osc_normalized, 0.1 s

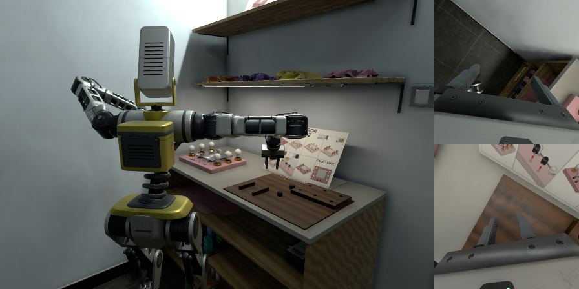R 376 -471 86, 38 0 -93, -2 -100 0, 42. L 392 286 169, 12 32 -94, 94 -34 0, 110. Base. Camera -902 -377 493, 96 14 -22, 15 -99 -1

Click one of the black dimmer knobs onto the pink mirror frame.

[-0.083, -0.082, -0.023, 0.013, -0.032, 0.149, 0.24, 0.000, 0.000, 0.000, 0.000, 0.000, 0.000, -1.00, 0.000, 0.000, 0.000]
